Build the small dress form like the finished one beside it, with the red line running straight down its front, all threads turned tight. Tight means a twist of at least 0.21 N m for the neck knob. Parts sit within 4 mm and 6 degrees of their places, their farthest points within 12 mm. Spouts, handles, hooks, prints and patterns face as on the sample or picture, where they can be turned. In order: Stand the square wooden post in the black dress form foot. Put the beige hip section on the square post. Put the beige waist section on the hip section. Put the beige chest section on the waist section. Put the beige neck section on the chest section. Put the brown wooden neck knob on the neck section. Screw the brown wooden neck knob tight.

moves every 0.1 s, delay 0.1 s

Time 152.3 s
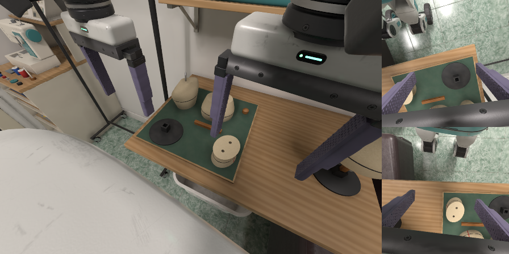C548 R526554285500600500417500556128e590499247 L462560324500600500417500556128e392497299

hold
R500497500 L500497500
R500491500e500491500 L500491500e500491500
R500482500e500482500 L500482500e500482500
R500476500e500477500 L500476500e500477500
R500474500e499477500 L500474500e501477499
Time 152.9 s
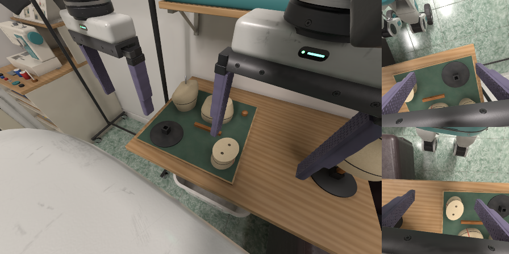C548 R526553285500600500417500556128e590500247 L462559324500600500417500556128e392498299

R500477500e499478500 L500477500e500478499
R500481500e500480500 L500481500e500480500
R500485500e501482501 L500486500e499482501
Re501489501 L500493500e499489502
R500499500
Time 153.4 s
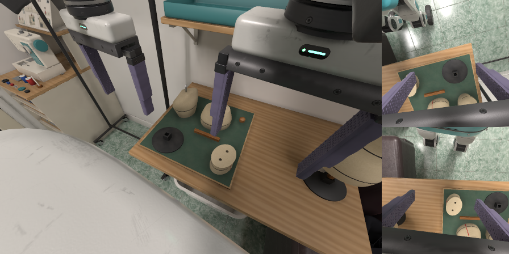C548 R526554285500600500417500556128e590499247 L462560324500600500417500556128e392497299

hold
hold
hold
hold
B500500503
B500500509
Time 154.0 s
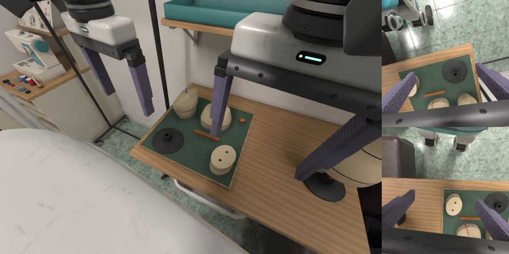C548 R526554285500600500417500556128e590499247 L462560324500600500417500556128e391497299

B500500516
B500500523
L499500500 B500500530
B500500537
B500500543
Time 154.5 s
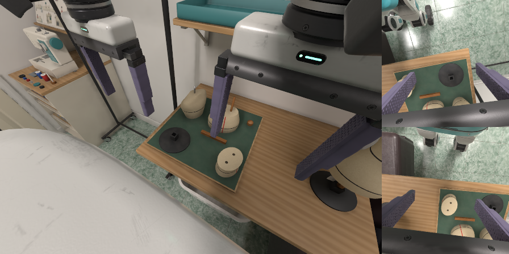C548 R526554285500600500417500556128e589499249 L462560324500600500417500556128e390497298

B500500549
R499500500 B500500554
B500500560
L499500499 B500500564
B500500569
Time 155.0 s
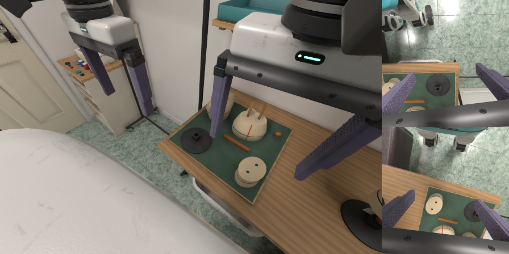C548 R526554285500600500417500556128e589499250 L462560324500600500417500556128e389497297

B500500572
B500500576
B500500579
B500500581
B500500582
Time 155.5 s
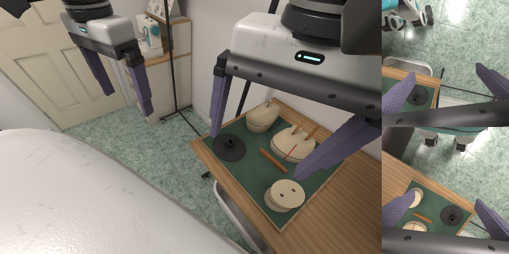C548 R526554285500600500417500556128e589499250 L462560324500600500417500556128e388497296

B500500583
B500500584
B500500584
B500500583
B500500581
